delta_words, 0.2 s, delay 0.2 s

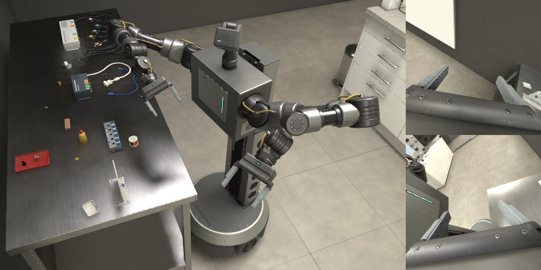R -145 1008 1188, 55 54 -64, -83 30 -46, 110. L 123 918 667, -61 44 -67, -73 2 68, 110. Base. Camera 1291, 1 70 71, 100 -1 0

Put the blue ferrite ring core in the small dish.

R left 1 L left 2 up 1 tipaway 0 B500500550
